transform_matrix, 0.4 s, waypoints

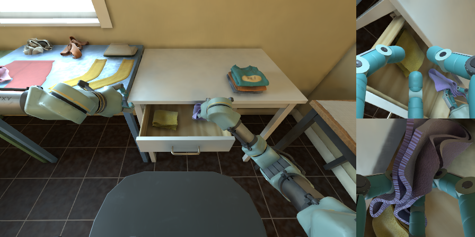R 603 -140 782, 70 -1 -71, -71 0 -70, 10, tips 0 -16 145, 9 7 143, -7 7 143. L 510 202 930, 76 -15 -64, 63 -11 77, 30, tips 0 23 147, 19 -11 147, -19 -11 147. Base. Head 0 49. Camera 103 1 1295, 66 0 -75, 0 -100 0
right matrix: -0.007 -0.714 0.700 0.603 -1.000 0.004 -0.005 -0.140 0.001 -0.700 -0.714 0.782; gripper: 0.010; thumb: 0.000 -0.016 0.145; index: 0.009 0.007 0.143; middle: -0.007 0.007 0.143
left matrix: 0.184 0.629 0.755 0.510 0.983 -0.113 -0.146 0.202 -0.006 0.769 -0.639 0.930; gripper: 0.030; thumb: 0.000 0.023 0.147; index: 0.019 -0.011 0.147; middle: -0.019 -0.011 0.147
base: 0.000 0.000 0.000
head: 0.001 0.850

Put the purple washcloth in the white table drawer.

right matrix: -0.006 -0.760 0.650 0.597 -1.000 0.002 -0.007 -0.140 0.004 -0.650 -0.760 0.756; gripper: 0.000; thumb: 0.000 -0.004 0.139; index: -0.002 -0.001 0.136; middle: 0.002 -0.001 0.136
left matrix: 0.184 0.629 0.755 0.510 0.983 -0.113 -0.146 0.202 -0.007 0.769 -0.639 0.930; gripper: 0.029; index: 0.020 -0.011 0.147
head: -0.001 0.850
